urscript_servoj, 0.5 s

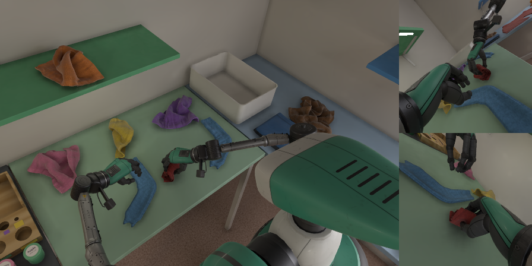R joints 73 39 -84 100 39 -39 40, 569 -11 30, 18 15 -97, 78 58 23, 12, tips 16 38 122, 21 64 124, 4 66 124, -13 64 121, -27 66 110. L joints 66 41 -57 64 -50 67 98, 595 141 93, 6 -50 -86, -13 85 -51, 14, tips 15 -32 124, 21 -61 125, 4 -62 125, -13 -62 122, -28 -64 109. Torso joints 213. Base. Camera 12 437 1015, 48 -50 -72, -65 -76 9
servoj([1.2827, 0.6814, -1.4674, 1.7398, 0.6779, -0.6807, 0.7036]) # right
rq_move(223) # right
set_thumb([0.016, 0.038, 0.122]) # right
set_index([0.021, 0.064, 0.124]) # right
set_middle([0.004, 0.066, 0.124]) # right
set_ring([-0.013, 0.064, 0.121]) # right
set_little([-0.027, 0.066, 0.110]) # right
servoj([1.1536, 0.7184, -0.9880, 1.1155, -0.8678, 1.1741, 1.7155]) # left
rq_move(217) # left
set_thumb([0.015, -0.032, 0.124]) # left
set_index([0.021, -0.061, 0.125]) # left
set_middle([0.004, -0.062, 0.125]) # left
set_ring([-0.013, -0.062, 0.122]) # left
set_little([-0.028, -0.064, 0.109]) # left
set_torso([0.213])
set_base([0.000, 0.000, 0.0000])

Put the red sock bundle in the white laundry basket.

servoj([1.3047, 0.6836, -1.4654, 1.7498, 0.7175, -0.7055, 0.6882]) # right
rq_move(255) # right
set_thumb([0.017, 0.045, 0.120]) # right
set_index([0.021, 0.059, 0.123]) # right
set_middle([0.004, 0.062, 0.124]) # right
set_ring([-0.013, 0.061, 0.122]) # right
set_little([-0.028, 0.063, 0.110]) # right
rq_move(218) # left
set_index([0.021, -0.060, 0.125]) # left
set_ring([-0.013, -0.061, 0.122]) # left
set_little([-0.028, -0.063, 0.109]) # left
